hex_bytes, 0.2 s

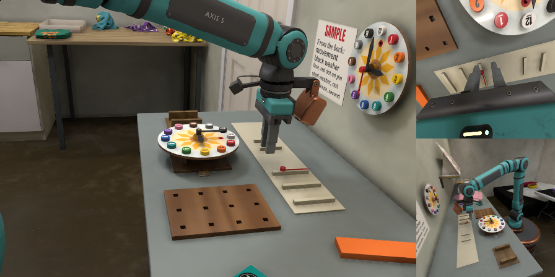R 154 347 759, 0 100 0, -17 0 99, 25. Base. Camera 414, 2 41 91, 100 -5 0

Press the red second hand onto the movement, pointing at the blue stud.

74C79B87D800800800C52800800800
